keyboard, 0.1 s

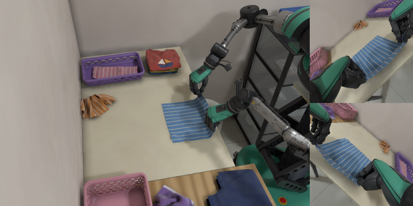R 209 951 1049, 5 100 -8, -92 2 -39, 0, tips 15 41 125, 23 50 126, 4 49 126, -13 46 122, -28 49 110. L 248 949 857, 1 99 10, 100 -1 -3, 0, tips 13 -37 125, 18 -50 125, 4 -50 126, -13 -47 122, -28 -49 109. Base. Camera 1772, 0 69 72, 100 0 0

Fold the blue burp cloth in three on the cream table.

R> a6 s1 i1 l4 L> a7 i1 l4
